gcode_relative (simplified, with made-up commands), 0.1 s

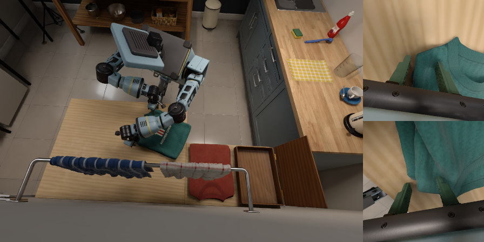R 356 70 23, 9 0 -100, 100 4 9, 49. L 623 76 20, -9 -1 -100, -100 -3 9, 48. Base. Camera 812 479 1131, -39 -16 -91, -46 89 4

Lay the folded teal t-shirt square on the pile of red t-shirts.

T1 G91 G1 X0.1 Y-1.6 Z-1.0
T2 G91 G1 X0.0 Y0.0 Z-1.0
